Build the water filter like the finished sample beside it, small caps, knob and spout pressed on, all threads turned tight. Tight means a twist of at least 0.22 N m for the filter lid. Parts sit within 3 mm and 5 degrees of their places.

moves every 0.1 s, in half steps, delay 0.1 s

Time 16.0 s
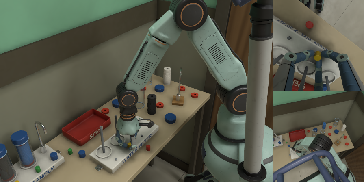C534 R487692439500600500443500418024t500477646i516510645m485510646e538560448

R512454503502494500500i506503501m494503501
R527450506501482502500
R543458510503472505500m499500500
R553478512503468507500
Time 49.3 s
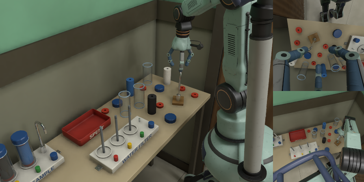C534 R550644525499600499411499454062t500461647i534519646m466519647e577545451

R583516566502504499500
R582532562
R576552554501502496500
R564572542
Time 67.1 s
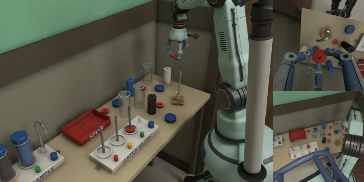C534 R546640544501600500416501446034t500477646i522513646m477513646e571547466

R433492415500506502500
R433496415498506501500
R432500412498506501500
R432504414498506501500
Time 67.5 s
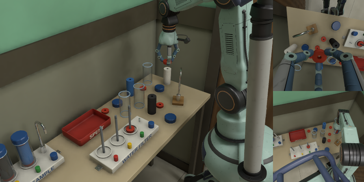C534 R530638522501600500413501450034t500477646i522513646m477513646e575545454

R432506414498506501500
R432506412498506501500
R432508412500506502500
R432510412500506502500
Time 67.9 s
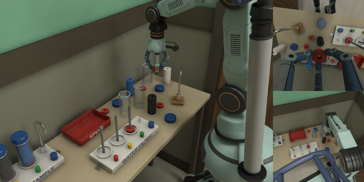C534 R518639506501600500412501453034t500477646i522513646m477513646e577545452

R432512412498506501500
R432514414498506501500
R430516412498504501500
R432516412498504501500
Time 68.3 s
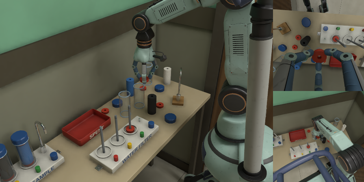C534 R504641487501600500409501458034t500477646i522513646m477513646e575545453

R432518412498506501500
R432520414498506501500
R432524414498506501500
R433526417500506502500
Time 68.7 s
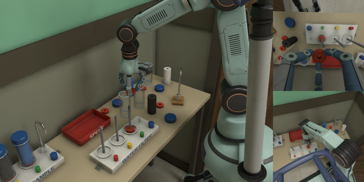C534 R489644468501600500408501461034t500477646i522513646m477513646e566547454

R441528425500504502500
R451530437498504501500
R470536462
R487536485
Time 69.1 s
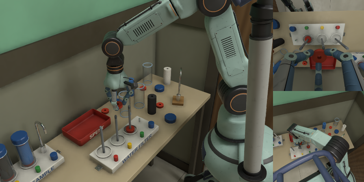C534 R477650452501600500406501465034t500477646i522513646m477513646e555551452

R499524496
R500508500
hold
hold
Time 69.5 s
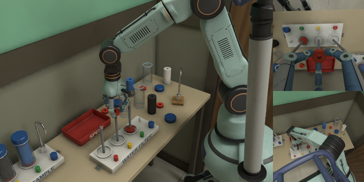C534 R475655450500600500406500465034t500477646i522513646m477513646e551552452

R500506500
R502510500
R502512500
R502512500
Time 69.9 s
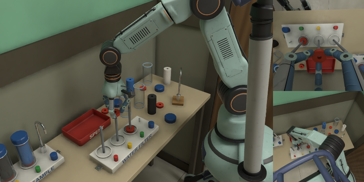C534 R475656450500600499406500465034t500477646i522513646m477513646e551552452

R500510500
R500508500
R500506500
hold
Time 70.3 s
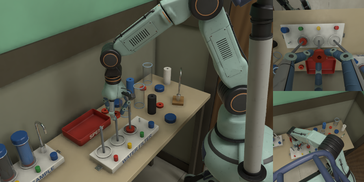C534 R475659450500600499406500465034t500477646i522513646m477513646e550553452

hold
hold
R500518500
R500540500
R500560500
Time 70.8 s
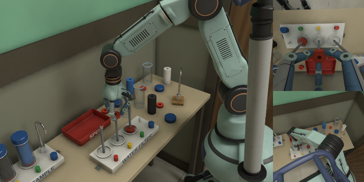C534 R475660451500600499406500465034t500477646i522513646m477513646e549553452

R500574500
R500574500
R502568500
R502552500
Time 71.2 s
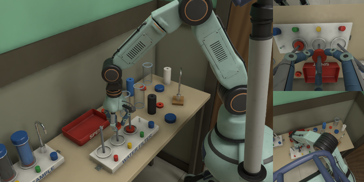C534 R475675451500600499406500465034t500477646i522513646m477513646e542557452

R500534500
R500518500
hold
hold
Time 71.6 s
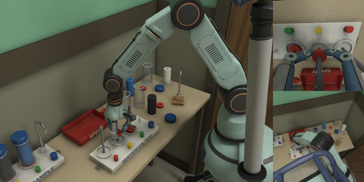C534 R475683451500600500406500465034t500477646i522513646m477513646e537560452

hold
Rt500502500i497498499m503499499
R500500500500502500500t500501500i499500500m501500500
Rt500498500i502501500m498501500
R500498500500498500500t500496500i504502500m496502500
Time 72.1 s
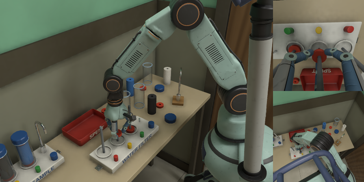C534 R475683451500600500406500466035t500477647i523513647m477514646e537560452

R500496500500498500500t500487500i509505500m490505500
R500488500t500485500i511506500m489506500
R500468500t500489500i508504500m493504500
R500444500
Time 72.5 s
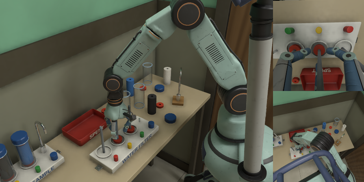C534 R475682451500600500406500465053t500466647i530517647m469518647e538560452

R501420502
R504402509
R511398525
R518406545
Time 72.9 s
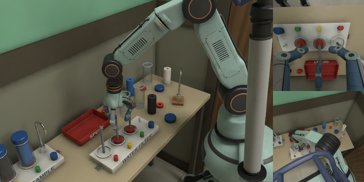C534 R476666451500600500406500465061t500461647i534519647m467519646e547554453

R526422566500498498500
R535436580
R539452591500498500500
R541468596502498500500
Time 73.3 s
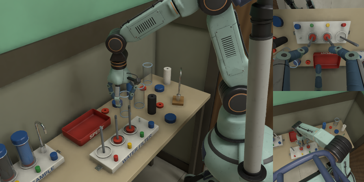C534 R481648464500600499407500464061t500461647i534519647m467519646e559549455

R543482600502496499500
R544494603
R544502603500498498500
R544510601502498499500
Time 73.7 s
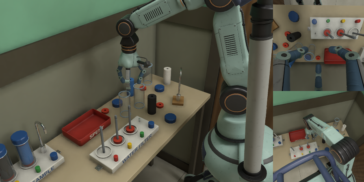C534 R491643486500600499407499462061t500461647i534519647m467519646e565547457

R544518601502498499500
R544526601502496499500
R543532600
R541538596502498500500
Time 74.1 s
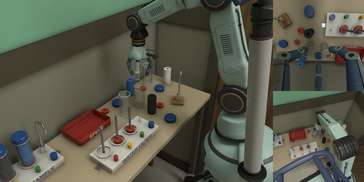C534 R500646508500600499408500460061t500461647i534519647m467519646e564548461

R540548593502498500500
R539556589502498499500
R536564584502498499500
R532574575
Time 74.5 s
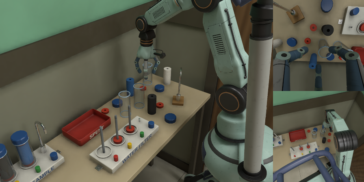C534 R509656528500600499409500459061t500461647i534519647m467519646e559552471

R525590559502498500500
R519600541
R510604521
R503602507
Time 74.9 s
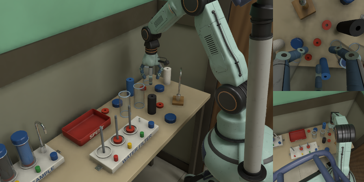C534 R515674541500600500410500457061t500461647i534519647m467519646e553559484

R500584500
R500560498
R500530498
hold
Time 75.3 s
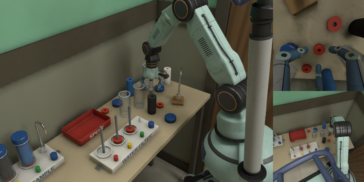C534 R515692542500600500410500457061t500461647i534519647m467519646e547567492

hold
hold
R499516498t500505500i495498500m504498500
R499530498
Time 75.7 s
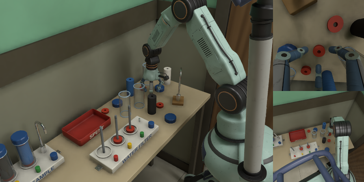C534 R515693542500600500410500457061t500461647i534519647m467519646e547567492

R500532498t500505500i495498500m504498500
R500524500t500505500i495497500m504498500
R500514500t500505500i496497500m504498500
Rt500505500i496497500m504498500
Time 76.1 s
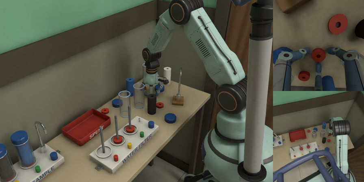C534 R515699541500600500410500457051t500467647i529517647m471517646e545570495

R500502500500500500500t500505500i496497500m504498500
Rt500505500i496498500m504498500
R500502502t500505500i496498500m504497500
Rt500505500i496498500m504497500
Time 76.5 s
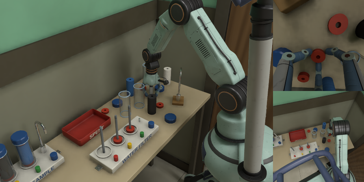C534 R515700541500600500410500457040t500473647i525514647m475515646e545570495

Rt500505500i496498500m504497500
R500498500t500502499i498499499m501499499
R500478500t500505498i494497498m505496498
R500450502t500505497i493496497m507496497
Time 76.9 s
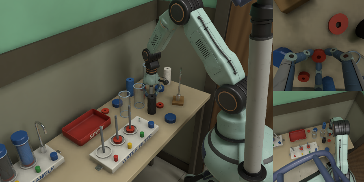C534 R515699541500600500410500457035t500476647i523514647m477514647e545570495

R500420500
R500402500
R497394495
R493396488
